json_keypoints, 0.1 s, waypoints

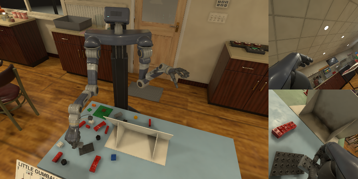R 652 -301 57, 0 0 -100, 98 -19 0, 8, tips 17 31 107, 18 62 108, 7 45 64, -10 43 56, -22 41 51. L 467 389 395, 89 24 -38, -36 -9 -93, 96, tips 15 12 123, 21 -106 124, 4 -106 125, -13 -107 122, -28 -104 102. Base. Camera 1244 -9 955, -78 10 -61, 10 99 3
{"right": {"points": [651.9, -301.2, 177.3, 638.0, -298.4, 57.3, 665.1, -303.7, 57.2], "thumb": [17.3, 30.8, 106.7], "index": [17.9, 62.4, 108.0], "middle": [6.5, 44.6, 63.6], "ring": [-10.3, 42.9, 56.2], "little": [-21.9, 41.4, 51.4]}, "left": {"points": [359.5, 360.1, 440.3, 445.8, 383.8, 341.5, 487.9, 394.7, 449.0], "thumb": [15.0, 12.0, 123.1], "index": [21.1, -105.7, 124.2], "middle": [4.0, -106.2, 125.3], "ring": [-12.5, -106.9, 121.6], "little": [-28.2, -104.4, 102.2]}, "base": [0.0, 0.0, 0.000]}

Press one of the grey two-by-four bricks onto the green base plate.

{"right": {"points": [651.6, -301.3, 177.5, 641.3, -299.5, 57.6, 661.0, -303.2, 57.5], "thumb": [17.9, 35.0, 104.7], "index": [18.7, 58.4, 106.0], "middle": [6.5, 44.6, 65.0], "ring": [-10.3, 42.1, 57.1], "little": [-20.9, 41.3, 51.5]}, "left": {"points": [360.0, 360.0, 441.0, 445.9, 383.2, 341.8, 488.6, 394.1, 449.1]}, "base": [0.1, -0.2, -0.001]}
